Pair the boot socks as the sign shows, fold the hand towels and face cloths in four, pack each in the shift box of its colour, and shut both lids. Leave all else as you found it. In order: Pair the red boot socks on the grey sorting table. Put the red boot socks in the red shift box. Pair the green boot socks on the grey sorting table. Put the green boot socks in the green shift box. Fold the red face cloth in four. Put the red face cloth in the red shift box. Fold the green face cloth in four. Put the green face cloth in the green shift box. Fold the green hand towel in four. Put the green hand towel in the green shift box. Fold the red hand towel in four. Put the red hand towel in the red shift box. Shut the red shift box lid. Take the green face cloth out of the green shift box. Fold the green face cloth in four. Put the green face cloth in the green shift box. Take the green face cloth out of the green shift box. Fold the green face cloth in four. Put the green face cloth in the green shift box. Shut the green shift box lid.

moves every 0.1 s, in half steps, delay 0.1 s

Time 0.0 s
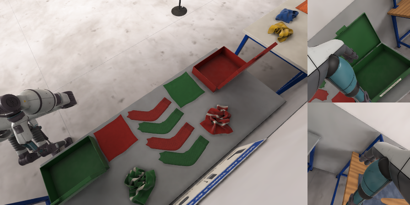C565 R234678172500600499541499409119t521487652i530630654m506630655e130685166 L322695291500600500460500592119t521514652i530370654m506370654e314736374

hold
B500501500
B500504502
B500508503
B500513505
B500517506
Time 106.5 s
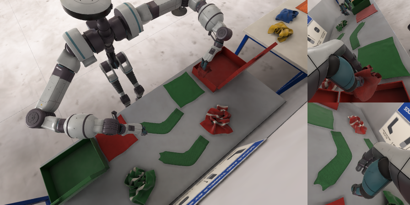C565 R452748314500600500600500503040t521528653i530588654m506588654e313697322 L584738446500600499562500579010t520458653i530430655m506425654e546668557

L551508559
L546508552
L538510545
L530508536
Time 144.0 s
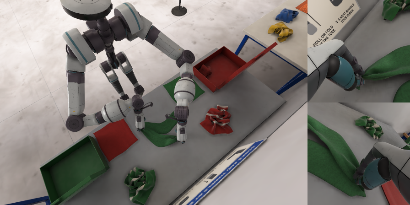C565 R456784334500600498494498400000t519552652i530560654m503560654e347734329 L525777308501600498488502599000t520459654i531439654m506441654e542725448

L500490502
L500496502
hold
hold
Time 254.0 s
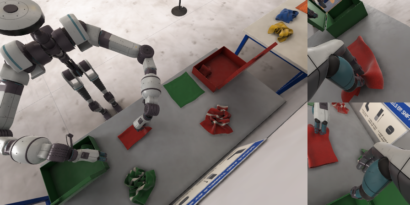C565 R392742274500600500599500485055t521520654i530596654m506596654e253696293 L452775331506600504580493559002t521460653i529438655m505438654e466711452

L482474485505500493500
L480476485507500493500
L478476485507500493500
L476478483505500493500
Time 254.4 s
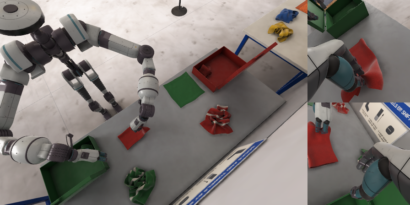C565 R392742274500600500599500485055t521520654i530596654m506596654e253696293 L449770329510599508580487559002t521460653i529438655m505439654e466708447

L476482481505500493500
L476484481505500493500
L474488480505500493500e496484469
L472488480505500493500
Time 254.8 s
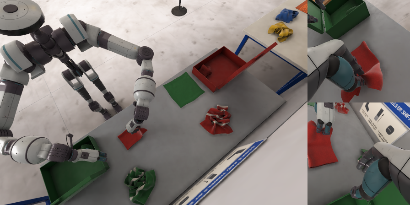C565 R392742274500600500599500485055t521520654i530596654m506596654e253696293 L444766325516598512579481558002t521460653i529438655m505439654e465705441

L471490478505500493500
L470498480507500493500
L473498478505500493500
L473502478505500493500
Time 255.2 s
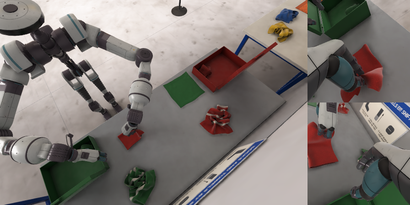C565 R392742274500600500599500485055t521520654i530596654m506596654e253696293 L438765321521597516578474557001t521460653i529438655m505439654e463704433

L472506480505500491500
L470508480505500491500
L473508478505500493500
L474514480505500493500
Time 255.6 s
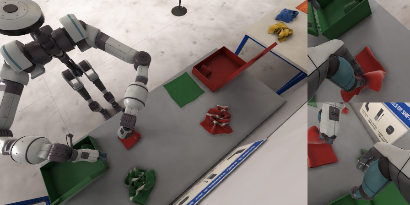C565 R392742274500600500599500485055t521520654i530596654m506596654e253696293 L432766316527594520576467556001t521460653i529439655m505439654e460703426

L476518481505500493500e485496464
L476520483505500493500
L478522483505500491500
L480526485505500491500
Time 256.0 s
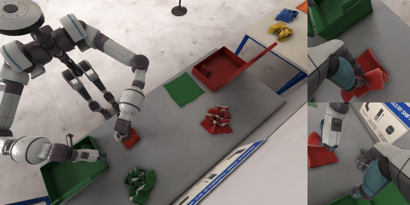C565 R392742274500600500599500485055t521520654i530596654m506596654e253696293 L428770312532592524574460555001t521461653i529439654m505439654e457703418

L481526487505500493500
L485528490505500493500
L487528490505500493500
L489524492505500493500
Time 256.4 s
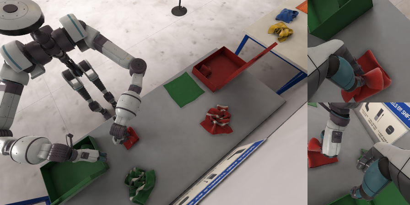C565 R392742274500600500599500485055t521520654i530596654m506596654e253696293 L424775310537589527571454553001t521461653i529439654m505439654e453705412

L493518495
L496512497503500496500
L498506500
L498502500
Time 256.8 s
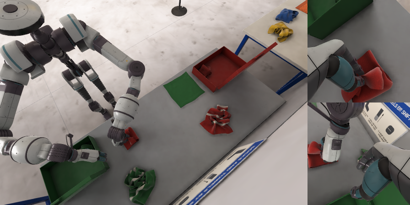C565 R392742274500600500599500485055t521520654i530596654m506596654e253696293 L423779309540587530570450552001t521461654i529439654m505440653e451706410

hold
hold
L502500500t504470489i499517492m501506496
L504498503t502490497i500494501m500489501
L505496505t500513500i499475501m500472501
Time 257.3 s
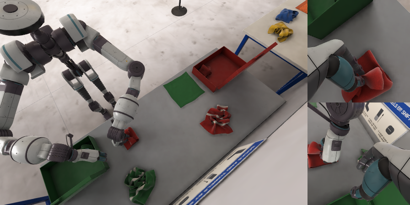C565 R392742274500600500599500485055t521520654i530596654m506596654e253696293 L423779309540587530570450552003t522460653i533438655m505437654e451706410

L505496505t499521500i498470501m501468501
L506496503t500525500i498470498m501475500
L506494503t500513500i499483499
L505492505t500503500i499493499m500496500
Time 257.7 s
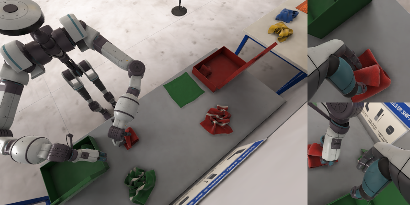C565 R392742274500600500599500485055t521520654i530596654m506596654e253696293 L424778310540587530570450552056t521481653i530404654m506405654e452705411

L505490505
L506488503i500501500
L506488503t500499500
L504486503
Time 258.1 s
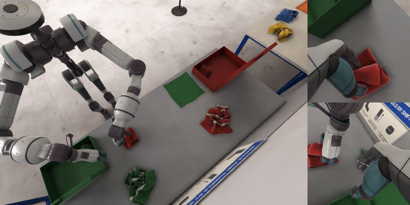C565 R392742274500600500599500485055t521520654i530596654m506596654e253696293 L426776311540587530570450552056t521480653i529404654m506404655e453704412

L504484503
L504480503e508484501
L504478503
L504476503
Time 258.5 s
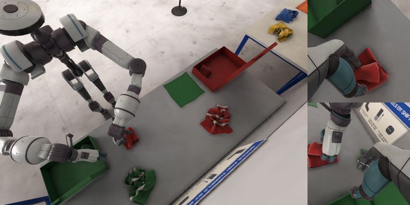C565 R392742274500600500599500485055t521520654i530596654m506596654e253696293 L426772312540587530570450552056t521480653i529404654m506404655e454702413

L504474503
L504476503
L502480502
hold
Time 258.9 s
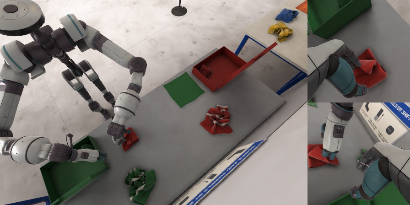C565 R392742274500600500599500485055t521520654i530596654m506596654e253696293 L427767312540587530570450552056t521480653i529404654m506404655e455700413

hold
L500500500
hold
hold
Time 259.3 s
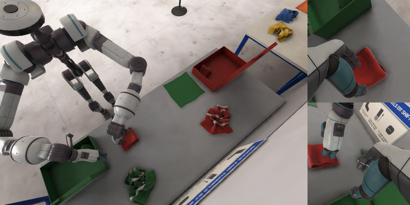C565 R392742274500600500599500485055t521520654i530596654m506596654e253696293 L427766312540587530570450552056t521480653i529404654m506404655e455699413

hold
hold
L505502505497500506500t500497500i500503500m500503500
L511500508492500511500t501494500m500502500
L519500513488500517500t500499500i500501500
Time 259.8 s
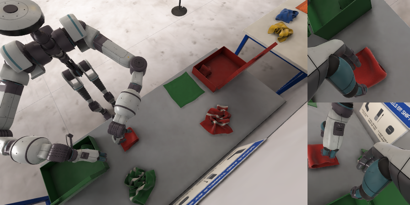C565 R392742274500600500599500485055t521520654i530596654m506596654e253696293 L428766313537589528571454553052t521478653i529406654m506406655e457701416

L520500515483500520500t500497500i500502500m500502500
L520504517483500522500t500501500i501500500m500501500
L518504515485500522500
L517506512485500522500
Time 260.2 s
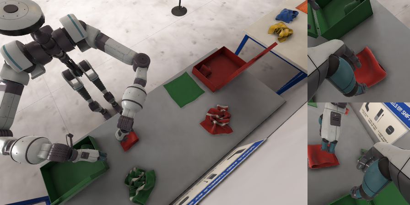C565 R392742274500600500599500485055t521520654i530596654m506596654e253696293 L431767315523596517577472557050t522477653i530407655m506407655e461705428

L517510512485500522500e512520550
L515510512485500522500
L513510510483500522500
L509514507483500522500
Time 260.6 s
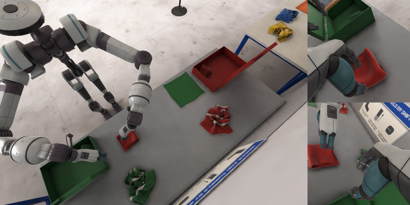C565 R392742274500600500599500485055t521520654i530596654m506596654e253696293 L433769317507600505580492559050t522477653i530407655m506407655e462710438

L509516507483500522500
L507520505485502522500
L507528505485502522500
L507532505483500522500
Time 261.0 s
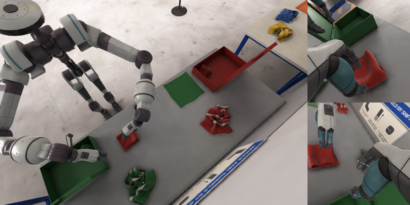C565 R392742274500600500599500485055t521520654i530596654m506596654e253696293 L434773318490599493580512558050t522477653i530407655m506407655e461718445

L505536505485500522500
L504538503487500519500
L502534502490500513500
L500528502493500507500e493516507
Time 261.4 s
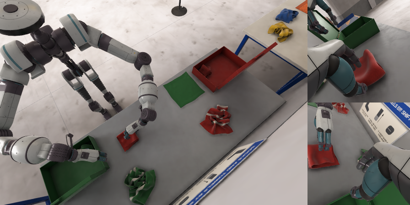C565 R392742274500600500599500485055t521520654i530596654m506596654e253696293 L435781318477596483577529556050t522477653i530407655m506407655e458727449

L500520500497500506500
hold
L500504500
hold
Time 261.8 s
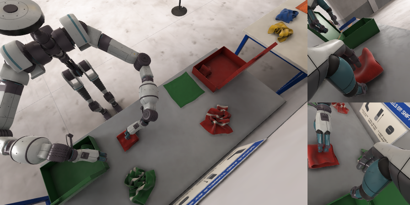C565 R392742274500600500599500485055t521520654i530596654m506596654e253696293 L435783318475595482577531556050t522477653i530407655m506407655e457728449

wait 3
L498502500
L498504500
hold
L500502498
L500504498
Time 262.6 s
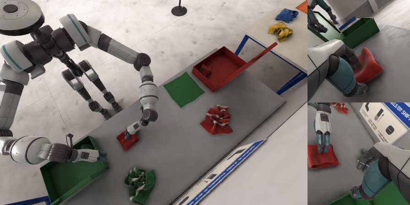C565 R392742274500600500599500485055t521520654i530596654m506596654e253696293 L435783318475595482577531556050t522477653i530407655m506407655e457728448

hold
hold
Lt499501500
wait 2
L498504500t499497500i500503500m500504500
L496504497t499495500i500505500m500505500
L496502497m500505500
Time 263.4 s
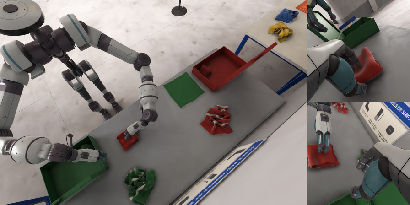C565 R392742274500600500599500485055t521520654i530596654m506596654e253696293 L434783318475595483577530556045t521475653i530409655m506410655e457728448

L496502497t500495500i500505500m500505500
L496500497t500496500i500505500m500505500
L494502497t500496500m500505500
L494502497t500496500i500505500m500505500
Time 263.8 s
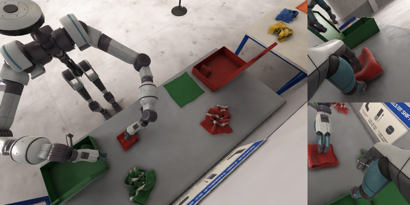C565 R392742274500600500599500485055t521520654i530596654m506596654e253696293 L434783317475595482577531556035t521470653i530415655m506416655e457728448

L497504496t500495500i500505500m500505500
L497504496t500495500i500505500m500505500
L496504497t500495500i500505500m500506500
L496504497t500495500i500505500m500506500
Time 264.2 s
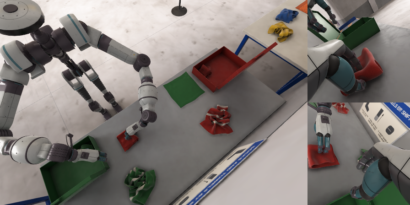C565 R392742274500600500599500485055t521520654i530596654m506596654e253696293 L433784317475595482577531556025t521466654i530420655m506421655e456729447

L496504497t500494500i500506500m500506500
L496504497t500494499i500506499m500507499
L496504497t500499500i500507500m500507499
L497504496i500507500m500508499
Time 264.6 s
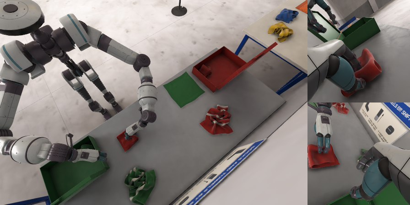C565 R392742274500600500599500485055t521520654i530596654m506596654e253696293 L432783316475595482577531556019t522465654i530426655m506426656e456729447

L497504496m500502499
Lt499498499i500508499
L498504500i499508499
L500504500i499509499
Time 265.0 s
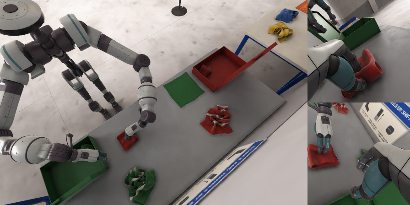C565 R392742274500600500599500485055t521520654i530596654m506596654e253696293 L431783316475595482577531556018t522466654i530430656m506426655e456729446

Lt500485497i499509496m500505498
Lt501474492i499516492m500509496
Lt503465488i499520490m500512495
hold
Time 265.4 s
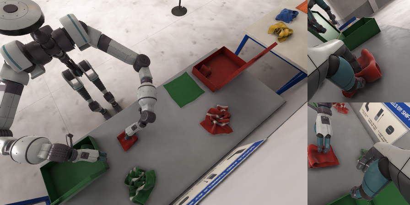C565 R392742274500600500599500485055t521520654i530596654m506596654e253696293 L431783316475595482577531556007t522460653i528433654m506432653e456729446

hold
Li503521491m501508497
Lt504470489i503522491
Lt503469488
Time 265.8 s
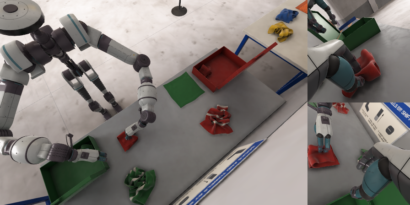C565 R392742274500600500599500485055t521520654i530596654m506596654e253696293 L431783316475595482577531556005t524459653i536434655m506432653e456729447

Lt501469488m501509496
L500502500i490517492
hold
L498496498498500500500t502469488i490518492m500509496
L498488498
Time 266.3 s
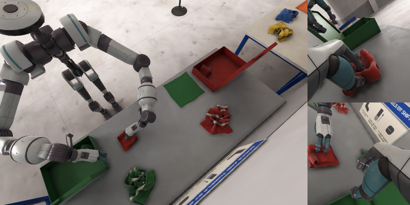C565 R392742274500600500599500485055t521520654i530596654m506596654e253696293 L431783316475595482577531556003t522458653i536436654m506433653e456729447

L496480497t504469488i494521491
L495472495t506469488i499523490m501509496
L493470493m501510496
L493470493i499523490
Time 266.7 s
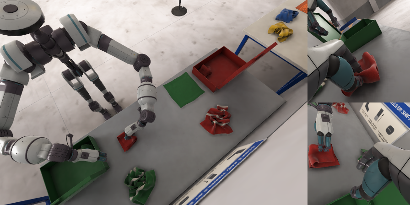C565 R392742274500600500599500485055t521520654i530596654m506596654e253696293 L430778315475595481577531556003t519458653i531435655m506433653e457727446

L491470493t506468488
L491470493
L489472492
L487472492t506467488i496523490
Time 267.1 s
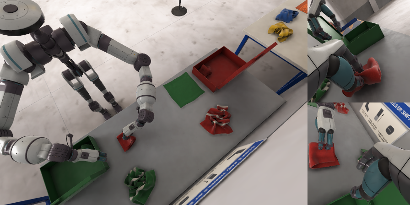C565 R392742274500600500599500485055t521520654i530596654m506596654e253696293 L428771313475595481577531556003t519458653i532436655m505434654e458726445

L487474492t506467487m501510495e507486495
L489478492t506466487
L493486493m501511495
L495490495i497523489
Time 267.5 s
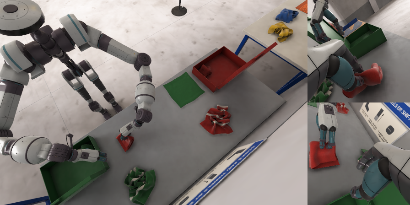C565 R392742274500600500599500485055t521520654i530596654m506596654e253696293 L426767312475595481577531556003t519459653i531436655m505434654e458723444

Li497524489
hold
Lt506465486
L500500500
L498498500
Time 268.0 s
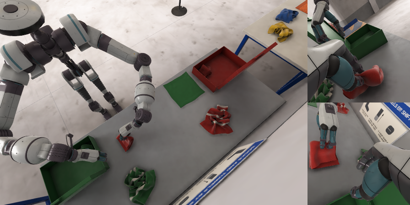C565 R392742274500600500599500485055t521520654i530596654m506596654e253696293 L426766311475595481577531556003t519459653i532436655m505434654e459723444

L496488497
L493474495
L491458493
L489448494500498498500
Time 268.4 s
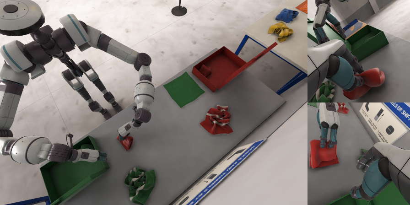C565 R392742274500600500599500485055t521520654i530596654m506596654e253696293 L424759310475595481577531556003t519459653i532436655m505434654e459722443

L494442497
L500440500502500498500e513468494
L506440501e515464494
L510442503502500498500
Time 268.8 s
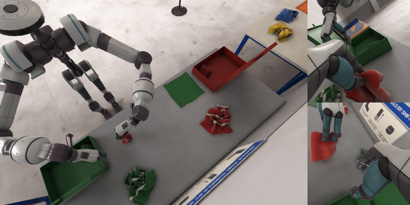C565 R392742274500600500599500485056t521520654i530596654m506596654e253696293 L424748310477596482577530557003t519459653i532437655m505434654e462715442

L515446506503500496500
L523444507
L525452509502502498500
L525460511502500498500
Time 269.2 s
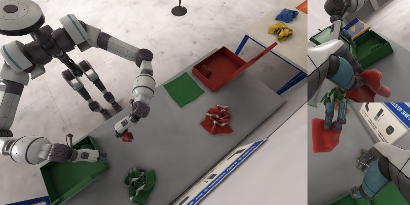C565 R392742274500600500599500485055t521520654i530596654m506596654e253696293 L428737312478596483577527557003t519459653i532437655m505435654e464710442

L519470509502500498500
L513480506
L506490503m502511495
L502496500
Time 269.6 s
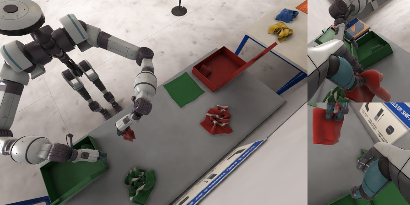C565 R392742274500600500599500485055t521520654i530596654m506596654e253696293 L431732313479596484577526558003t519459653i532437655m505435654e465707443

hold
L500500500500500498500
L500500500
hold
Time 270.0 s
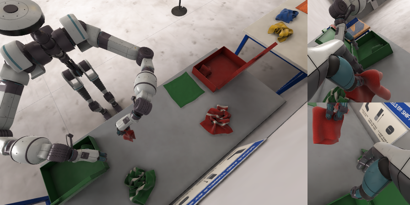C565 R392742274500600500599500485055t521520654i530596654m506596654e253696293 L432732313480597484578526558003t519459653i532437655m506435654e465707443

hold
hold
hold
B500502500
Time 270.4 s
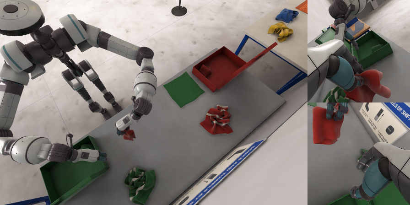C565 R392742274500600500599500485055t521520654i530596654m506596654e253696293 L432732313480597484578526558003t519459653i532437655m506435654e465707443

B500504500
B500507500
B500509500
B500511500
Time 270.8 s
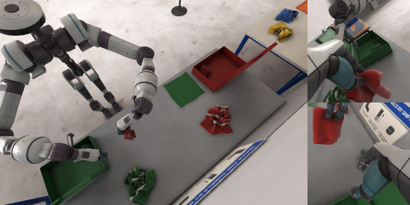C565 R394742276500600500599500485055t521520654i530596654m506596654e255696295 L434732315480597484578526558003t519459653i532437655m506435654e467707444

B500513500
B500515500
B500516500
B501518500
